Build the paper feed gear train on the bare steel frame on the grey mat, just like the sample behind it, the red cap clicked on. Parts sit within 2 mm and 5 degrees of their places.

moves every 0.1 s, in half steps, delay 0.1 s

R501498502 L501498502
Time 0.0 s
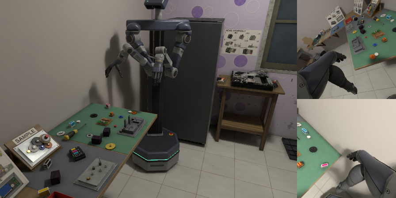C524 R434623640501599490400502509096t515488623i521606624m504606625r487607622l472604602e507621682 L512626620493600499514502599096t515512623i521394624m504394625r487393622l472396602e550629694

B500501498
B502503494
B504507488
B506510482
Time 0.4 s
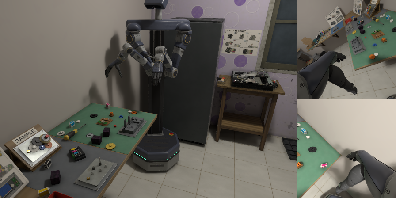C524 R434623641501599490401502510096t515488623i521606624m504606625r487607622l472604602e507621682 L511626620493600499516502599096t515512623i521394624m504394625r487393622l472396602e550629694

B507513476
L504500502 B509516471
B512520465
B514522459
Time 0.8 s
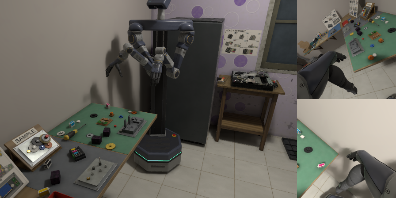C524 R434623645501599490402502518096t515488623i521606624m504606625r487607622l472604602e510621680 L510626618493600499523502597096t515512623i521394624m504394625r487393622l472396602e553629689

B515525454
B516527449
B518530444
B520532440
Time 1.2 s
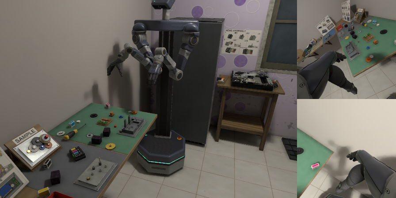C524 R435623652499599490405502532096t515488623i521606624m504606625r487607622l472604602e515621676 L505626614493600500537502593096t515512623i521394624m504394625r487393622l472396602e559629679

B522535436
R503500501 B523537433
B524538429
B525539426
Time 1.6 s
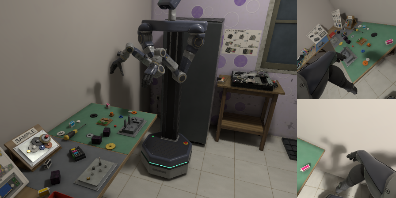C524 R437623661497599490414502550096t515488623i521606624m504606625r487607622l472604602e520621669 L499626610493600502555502584096t515512623i521394624m504394625r487393622l472396602e564629663

B526541423
B527542420
B528543418
B528544417
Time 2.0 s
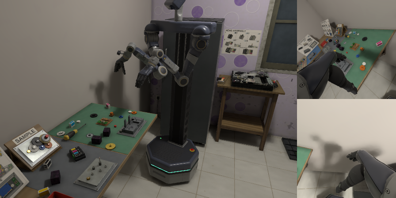C524 R442623671495599491428502569096t515488623i521606624m504606625r487607622l472604602e525621659 L490626607494600503573502568096t515512623i521394624m504394625r487393622l472396602e566629643

B529545417
B529545416
B529545415
B529544416
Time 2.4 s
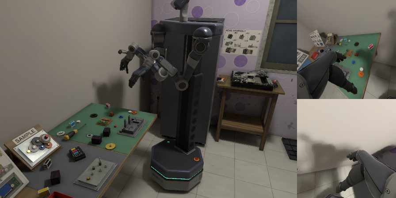C524 R451623680492599493448502585096t515488623i521606624m504606625r487607622l472604602e527621648 L480626606495600505588502547096t515512623i521394624m504394625r487393622l472396602e563629622

B529544417
B528544417
B528543418
B527542421
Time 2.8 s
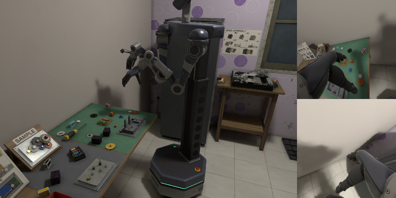C524 R460623687491599495472502596096t515488623i521606624m504606625r487607622l472604602e526621636 L470626607496600506597502523096t515512623i521394624m504394625r487393622l472396602e554629602

B526541424
B525540426
B524538429
B523536432
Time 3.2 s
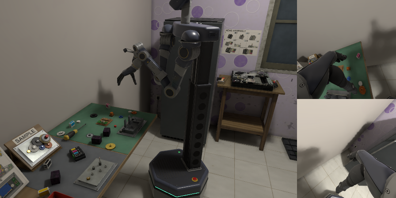C524 R471623690490599497494502600096t515488623i521606624m504606625r487607622l472604602e523621626 L462626611498600506600502500096t515512623i521394624m504394625r487393622l472396602e542629586

B521534436
B520532441
B518529445
B517527450
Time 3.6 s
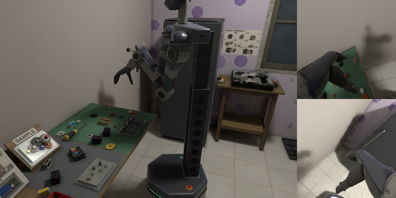C524 R480623692490599499514502599096t515488623i521606624m504606625r487607622l472604602e519621618 L456626615499600507598502481096t515512623i521394624m504394625r487393622l472396602e530629575

B515524455
B513522460
B511519465
B509516471
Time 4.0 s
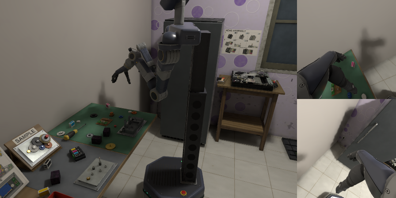C524 R486623692490599501527502596096t515488623i521606624m504606625r487607622l472604602e514621613 L452626619500600507595502468096t515512623i521394624m504394625r487393622l472396602e519629569

B507513477
B505510483
B503506489
B502503494
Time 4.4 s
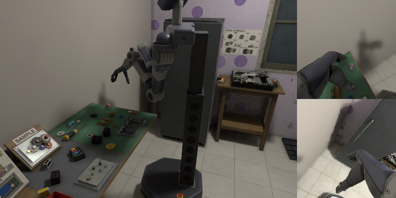C524 R489623691490599501533502594096t515488623i521606624m504606625r487607622l472604602e512621611 L451626621500600507592502462096t515512623i521394624m504394625r487393622l472396602e513629566

hold
hold
hold
hold
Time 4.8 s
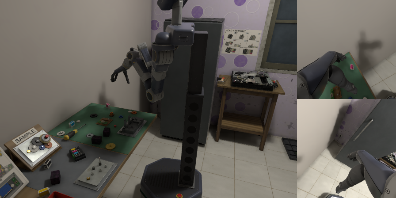C524 R489623691490599501534502594096t515488623i521606624m504606625r487607622l472604602e512621610 L450626621500600507592502461096t515512623i521394624m504394625r487393622l472396602e513629566

hold
R502506499e500506500 L502506499e500506500
R502520499e500520500 L502520499e500520500
R502536499e503536501 L502536499e500536500
R502546499e506544501 L502546499e501544497
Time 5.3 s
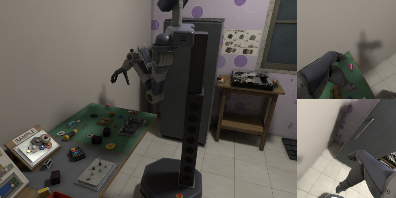C524 R489627691490599501534502594096t515488623i521606624m504606625r487607622l472604602e512623611 L450630621500600507592502461096t515512623i521394624m504394625r487393622l472396602e513631566

R502548499e507546500 L502550499e501544494
R503544498e504544499 L503544498e502542496
R503534498e494538499 L503532498e498538504
R502516499e484524498 L502516499e495528510
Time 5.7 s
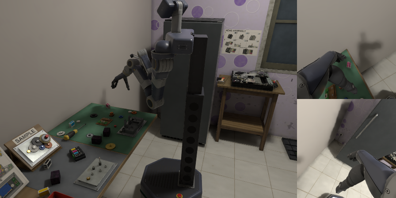C524 R489637691490599501533502594096t515488623i521606624m504606625r487607622l472604602e514633611 L451640621501600507592502461096t515512623i521394624m504394625r487393622l472396602e513641565

hold
hold
R503500498
hold
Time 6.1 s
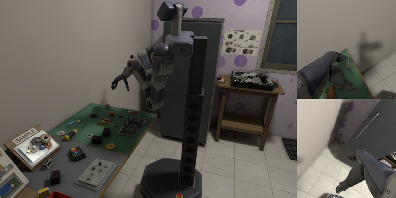C524 R489638691490599501534502594096t515488623i521606624m504606625r487607622l472604602e511636611 L450641621500600507592502461096t515512623i521394624m504394625r487393622l472396602e513644566

hold
Lm500503500
Li498500500m500520498r500513502l500503502
Li496500500m500547483r501546492l502524507
Li495500500m502556459r502561468l506556494
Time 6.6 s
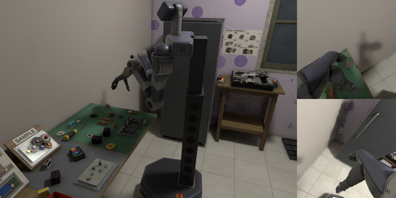C524 R489638691490599501534502594096t515488623i521606624m504606625r487607622l472604602e512636610 L450641621500600507592502461096t515512623i521394624m504400625r487396622l472396603e513644566

Lm502540454r502550450l507561465
Li498500500m502516467r501520456l504538454
Lr501504475l501510464
Lm500500496l500500488
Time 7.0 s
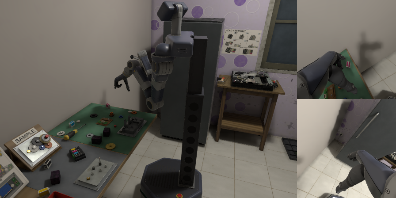C524 R489638691490599501534502594096t515488623i521606624m504606625r487607622l472604602e512636610 L451641621500600507592502461071t515512623i516396624m506456579r490460576l479462575e513644566

Lt500499500i500502500r501501496l501499495
R510500512501502502500 L502502492503494501500t500490501i500510501
R522502533503506505500 L503506483506486501500t500487501i500512501
R536504555505510508500 L506510472508478502500t500486499i499515494
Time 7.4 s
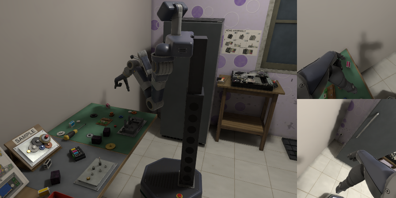C524 R490638692489599502534502594096t515488623i521606624m504606625r487607622l472604602e511636611 L450642621500600508593503463067t515509624i516399625m506456575r490460566l479461561e513645565

R548508574508514509500 L508514464511470502500t500488494i500514488
R552508583508516509500 L508516461513466501500t500487486i501514483
R552508583508516509500 L508516461513466501500t500489484i501511488
R552510583509516511500 L507518460513466501500t501490488i501510494
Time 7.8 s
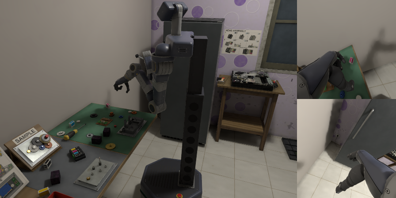C524 R499640708484598507543500590096t515488623i521606624m504606625r487607622l472604602e507637619 L451645614497599515598506483038t515491618i516419613m506456575r490460566l479461560e517647557

R553510585509516511500 L507518460513466501500t501488494i501510499
R555508584509516511500 L507516460513464501500t501490498i501511500
R552508583511516510500 L508516461513464501500t501489499i500505500
R552510583511516510500 L511518462513466501500t501493500i501505500
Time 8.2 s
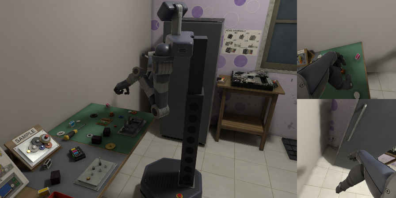C524 R510642726477596515553499585096t515488623i521606624m504606625r487607622l472604602e501637632 L452648606491597524599507511018t517477606i517432608m506456575r490460566l479461560e521649547

R552510583509516511500 L510518460513466501500
R550508584509516511500e475482571 L508520461513466501500t499505500i500502499
R550508584508516509500 L506520462513466501500t500498498i501509497m500500498r500499498l500500498
R550508584510516508500 L508522464513466501500t500498500i500501500m501500500r499500500l500500499
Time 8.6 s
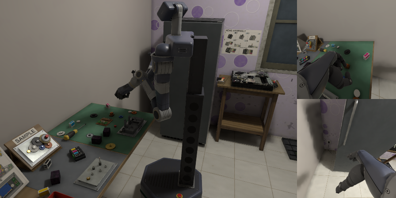C524 R521644745473593524563498578096t515488623i521606624m504606625r487607622l472604602e496634647 L454652598483594530593506537009t517471606i518436608m506456574r490460566l479461560e524650538

R552508583511516510500 L509524466513464501500t501494498i501505498m500500499r500500499l500500499
R552508583509516511500 L509532463512468500500t500501501i499496502r500500501
R550508584509516511500 L508544461510474501500t500500501m500500501l500500501
R546508578510516508500 L507560467506484501500t500501501m500500501
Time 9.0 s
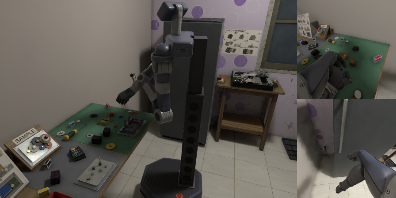C524 R533647764469589533572499570096t515488623i521606624m504606625r487607622l472604602e496630664 L455658590474591533580501559005t517468605i518440606m506457573r490460565l479461559e525649530

R541506571510514508500 L504574476i500499500
R534504556507512507500 L503570486
R525502541506508506500 L503554493
R513500523504504502500 L502532496
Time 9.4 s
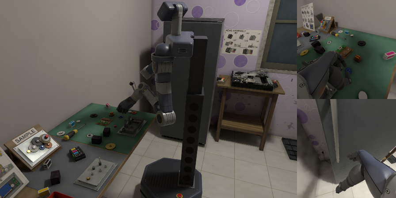C524 R542648780468585541579500562096t515488623i521606624m504606625r487607622l472604602e499625678 L455673585471590533576500565007t517469606i518437608m506457574r490460566l478461560e528647519

R505498508
hold
hold
hold
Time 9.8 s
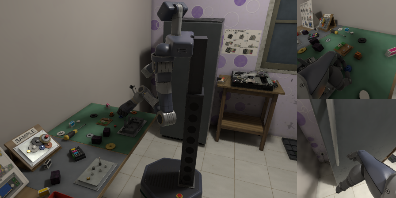C524 R544649783468584543580500560096t515488623i521606624m504606625r487607622l472604602e500624680 L455677585471590533576500565007t517469606i518437608m506457574r490460566l478461560e528647518

hold
R501498497
L502498499
R502498496
R502498496
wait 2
L500500486500496500500
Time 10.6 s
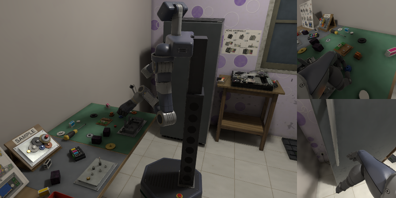C524 R544649783468585543580500560096t515488623i521606624m504606625r487607622l472604602e500624680 L455677585471590533576500565007t517469606i518437608m506457574r490460566l478461560e528647518

L499500477502492499500
L499500477502492499500e498496489
L500500481
L501500490500498500500
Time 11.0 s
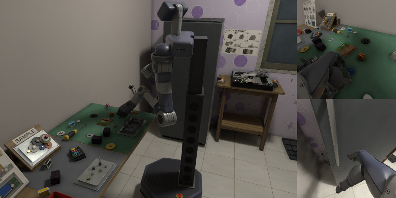C524 R544648783468584543580500560096t515488623i521606624m504606625r487607622l472604602e500624680 L455677581470590532573500568007t517469606i518437608m506457574r490460566l478461560e528646517

hold
hold
L494508506
L487516513
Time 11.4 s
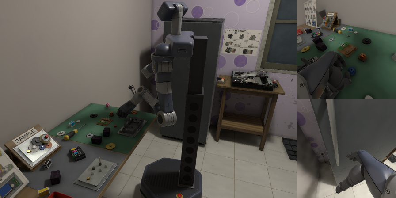C524 R544649783468585543580500560096t515488623i521606624m504606625r487607622l472604602e500624680 L455677581470590532573499569007t517469606i518437608m506457574r490460566l478461560e528646516

L484522513
L489522509
L496518505
L498512501
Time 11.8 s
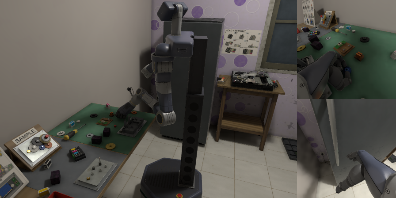C524 R544649783468585543580500560096t515488623i521606624m504606625r487607622l472604602e500624680 L452682584470590532572499569007t517469606i518437608m506457574r490460566l478461560e528647520

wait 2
L502506499t500501501
Li500499501
hold
Lt500497501i500503501
